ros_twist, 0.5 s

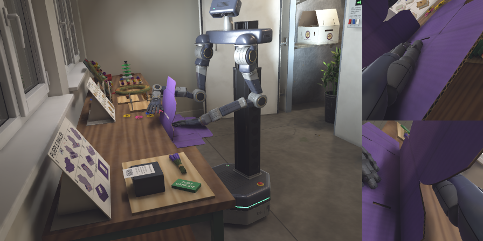R 503 -140 781, 22 36 -91, 48 77 42, 29, tips 53 105 75, 27 144 96, 4 154 102, -18 145 97, -40 123 85. L 376 0 684, 28 -33 -90, -56 71 -43, 31, tips 55 -105 73, 27 -145 94, 4 -155 99, -18 -146 96, -40 -123 85. Base. Camera 1277 1556 1346, -46 -83 -30, -86 50 -7

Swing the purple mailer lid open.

right_twist: {linear: {x: -0.065, y: 0.010, z: -0.021}, angular: {x: 0.00, y: 0.00, z: 0.00}}
right_gripper: {position: 0.030}
right_thumb: {thumb_x: -0.002, thumb_y: 0.001, thumb_z: -0.001}
right_index: {index_x: 0.000, index_y: 0.000, index_z: 0.000}
right_middle: {middle_x: 0.000, middle_y: 0.000, middle_z: 0.000}
right_ring: {ring_x: 0.000, ring_y: 0.000, ring_z: 0.000}
right_little: {little_x: 0.000, little_y: 0.000, little_z: 0.000}
left_twist: {linear: {x: -0.002, y: 0.000, z: 0.001}, angular: {x: 0.00, y: 0.00, z: 0.00}}
left_gripper: {position: 0.016}
left_thumb: {thumb_x: 0.000, thumb_y: 0.001, thumb_z: 0.002}
left_index: {index_x: 0.002, index_y: 0.004, index_z: 0.004}
left_middle: {middle_x: 0.002, middle_y: 0.004, middle_z: 0.004}
left_ring: {ring_x: 0.000, ring_y: 0.007, ring_z: 0.006}
left_little: {little_x: 0.000, little_y: 0.002, little_z: 0.001}
cmd_vel: {linear: {x: 0.000, y: 0.000}, angular: {z: 0.000}}
